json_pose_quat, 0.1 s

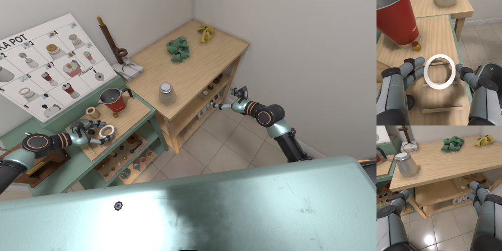R 519 -231 912, 78 43 -45, 48 -88 0, 118, tips 0 -68 145, 12 67 147, -12 67 147. L 455 359 829, 51 -58 -64, -81 -58 -11, 61, tips 0 41 146, 12 -36 147, -12 -38 147. Base. Camera 116 -7 1430, 46 -6 -88, -13 -99 0
{"right": {"position": [0.519, -0.231, 0.912], "rotation": [0.130, -0.826, -0.212, -0.506], "gripper": 0.118, "thumb": [0.000, -0.068, 0.145], "index": [0.012, 0.067, 0.147], "middle": [-0.012, 0.067, 0.147]}, "left": {"position": [0.455, 0.359, 0.829], "rotation": [0.148, 0.796, -0.432, 0.398], "gripper": 0.061, "thumb": [0.000, 0.041, 0.146], "index": [0.012, -0.036, 0.147], "middle": [-0.012, -0.038, 0.147]}, "base": [0.000, 0.000, 0.000]}

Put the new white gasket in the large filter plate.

{"right": {"thumb": [0.000, -0.068, 0.146]}, "left": {"position": [0.457, 0.357, 0.831], "rotation": [0.148, 0.794, -0.434, 0.399], "gripper": 0.057, "thumb": [0.000, 0.039, 0.146], "index": [0.012, -0.035, 0.147], "middle": [-0.012, -0.035, 0.147]}}
